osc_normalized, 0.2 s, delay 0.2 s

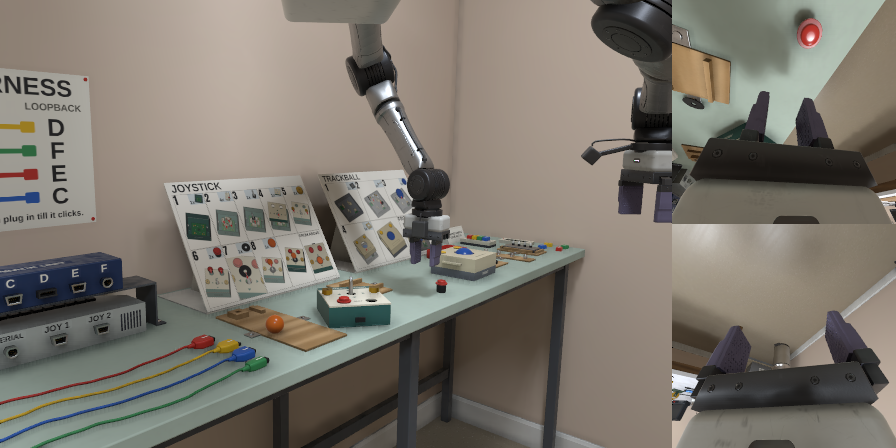R 537 87 247, 0 0 -100, 0 100 0, 94. L 225 413 92, -1 0 -100, 82 -57 0, 36. Base. Camera -45 -825 362, 5 99 -15, 100 -5 1

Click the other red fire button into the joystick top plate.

[0.000, 0.000, 0.000, 0.000, 0.000, 0.000, -1.00, 0.086, 0.083, -0.065, -0.007, 0.002, 0.144, 0.24, 0.000, 0.000, 0.000]
